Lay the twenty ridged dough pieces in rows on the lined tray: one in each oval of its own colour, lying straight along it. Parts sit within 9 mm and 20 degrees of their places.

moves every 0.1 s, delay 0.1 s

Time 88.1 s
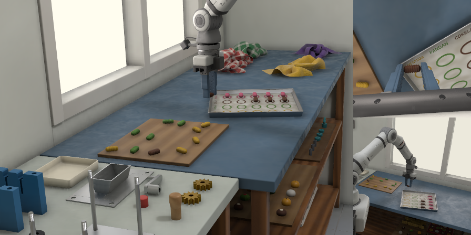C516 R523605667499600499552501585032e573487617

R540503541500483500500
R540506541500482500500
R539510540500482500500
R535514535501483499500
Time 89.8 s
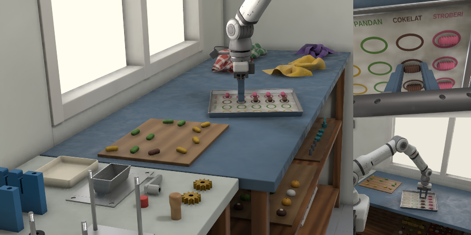C516 R548616695500600500510500599032e586497636

hold
hold
hold
R500500500
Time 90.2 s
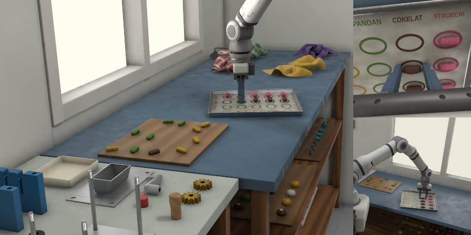C516 R548618695500600500510500599041e586498636

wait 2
R500488500
R499477498500501500500
R494471490500503500500
R487475478500505500500
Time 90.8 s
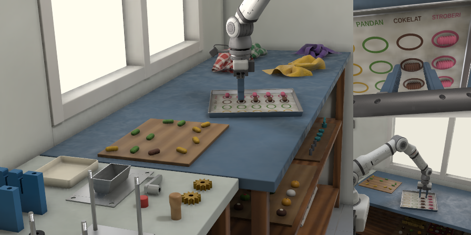C516 R548615695500600500510500599041e586495635

R478481465500507500500
R473486456500508500500
R470492451500509500500
R469497451500509500500
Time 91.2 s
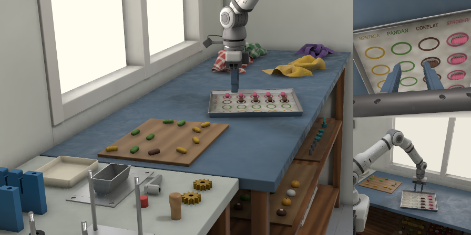C516 R541605682500600500519500598041e584486626

R469499451500509500500
R470500451499509500500
R470499450499509500500
R470500450499509500500
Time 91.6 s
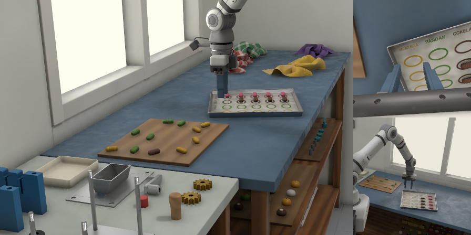C516 R529604662500600501532499595041e577481616

R469500450500509500500
R470500451500509500500
R470499451500509501500
R470500451500509501500
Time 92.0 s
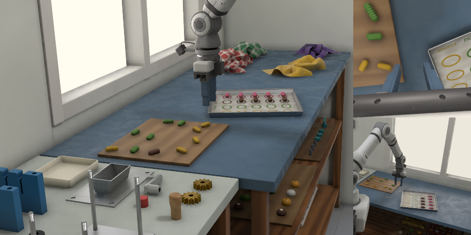C516 R517604642500600500544499590041e570479605

R469500450499509500500
R469500451499509500500
R469500451500509500500
R470500451500509500500
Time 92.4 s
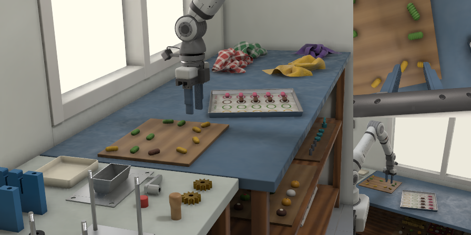C516 R506604621500600500555500584041e564479594

R470500450500509500500
R470500451499509501500
R470501451499508501500
R470502451500508500500
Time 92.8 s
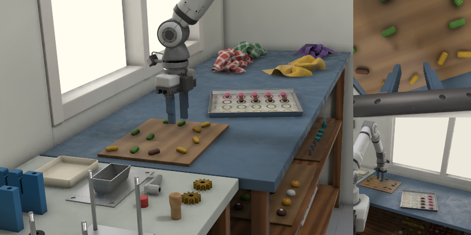C516 R494605601500600500565500576041e558481582

R471505453500509500500
R474507457500509500500
R480508468499508500500
R487507478500506500500
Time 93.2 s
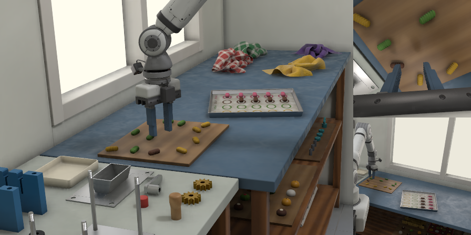C516 R483606582500600501574500567041e552487572

R493505490
R498502496500501501500
hold
hold
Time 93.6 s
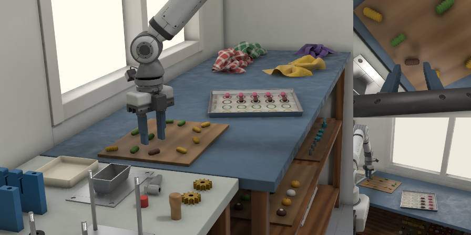C516 R480609576500600501577499563041e550490568

hold
R500508500500502500500
R500515501500503500500
R500518500
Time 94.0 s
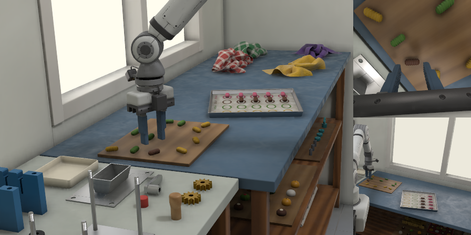C516 R480609576500600500578500563041e550490568

R500514500
R500510500
R500506500
R500503500
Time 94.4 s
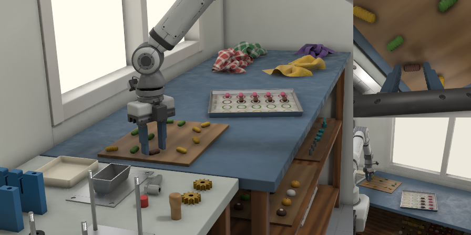C516 R479615576500600500579500561041e547494569

hold
R500500500500500500497
R500500500500500500496
hold
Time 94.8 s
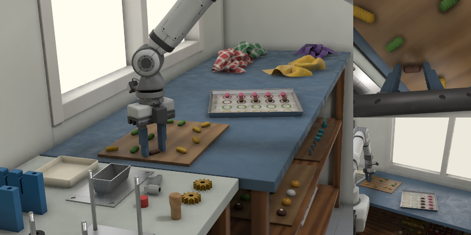C516 R479616576500600500579500561041e547495569

R501500500500500500497
hold
R500499500500500500497
hold
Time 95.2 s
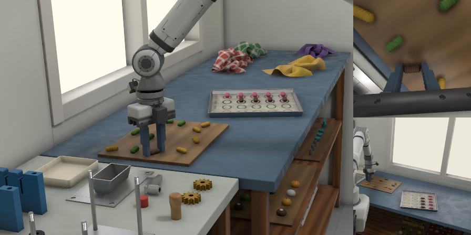C516 R480616576500600500579500561033e547495569

hold
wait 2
R501490500
R501479502
R505474511500498500500
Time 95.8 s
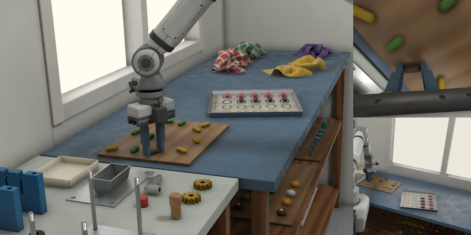C516 R479616576500600500579500561032e547494569

R511477522500495500500
R519483535499493500500
R523487544499491500500
R526493549500491500500
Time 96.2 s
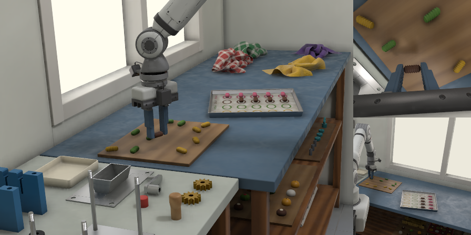C516 R482607582500600500576500565032e552487573

R525497551501490500500
R526500550500491500500
R526500550500491499500
R526500550500491499500
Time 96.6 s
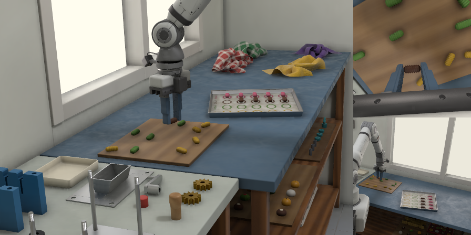C516 R493604604499600500566501575032e558483584

R525499550501490500500
R526499550501490500500
R526500550500491500500
R526500550500491500500
